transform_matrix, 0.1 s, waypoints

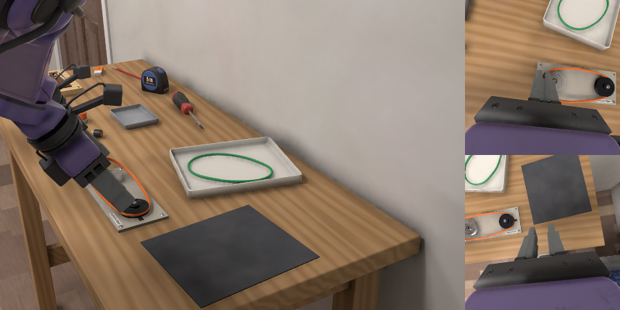R 407 -43 114, 53 0 -85, 0 -100 0, 24. L 466 244 53, 60 -3 -80, -4 -100 1, 3. Camera 189 -762 522, 45 79 -43, 87 -50 -1
right matrix: 0.846 0.003 0.533 0.407 0.003 -1.000 0.002 -0.043 0.533 0.000 -0.846 0.114; gripper: 0.024
left matrix: 0.800 -0.044 0.598 0.466 -0.032 -0.999 -0.030 0.244 0.599 0.005 -0.801 0.053; gripper: 0.003

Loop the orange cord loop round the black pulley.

right matrix: 0.860 0.094 0.501 0.390 0.083 -0.996 0.045 -0.056 0.503 0.003 -0.864 0.124
left matrix: 0.804 -0.048 0.593 0.467 -0.039 -0.999 -0.028 0.250 0.593 0.000 -0.805 0.050; gripper: 0.000
